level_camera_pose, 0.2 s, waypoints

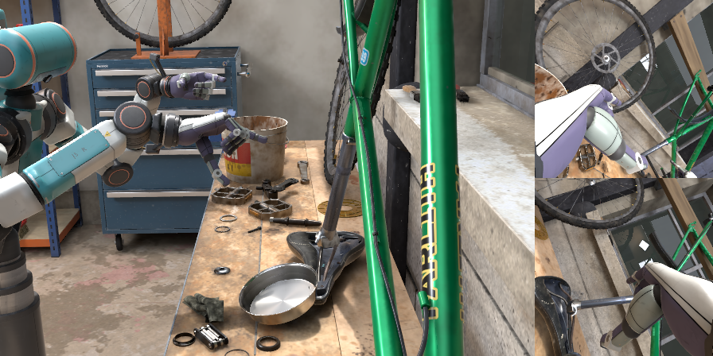R -52 353 1271, 71 67 -21, 67 -57 47, 65, tips 15 -10 122, 16 103 119, 6 37 87, -9 32 79, -18 32 71. L -176 289 1816, 33 -8 -94, -94 3 -34, 65, tips 15 10 122, 16 -103 119, 7 -37 87, -9 -31 79, -18 -32 71. Camera 607, -1 29 96, 100 2 0
R487588568571567479567443547065t500500500i500500500m500500500r500500500l500500500 L456572704533492406406503466065t500500500i500500500m500500500r500500500l500500500

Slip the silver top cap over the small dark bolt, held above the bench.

R484601568552584485581457540065m501500500r500500499 Ll501500500
